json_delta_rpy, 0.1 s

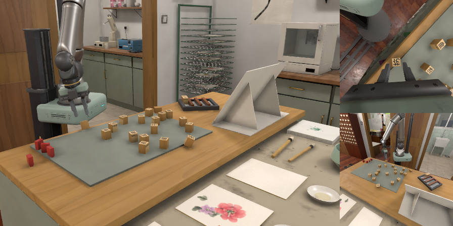R 208 -236 78, 17 12 -98, 93 31 20, 35. Base. Camera 835 -1341 468, -21 93 -30, 98 22 1

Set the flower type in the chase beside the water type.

{"arm": {"position": {"x": 1.1, "y": -1.0, "z": -5.1}, "rotation": {"roll": 1.1, "pitch": -0.2, "yaw": 0.0}, "grip": 0.38}}
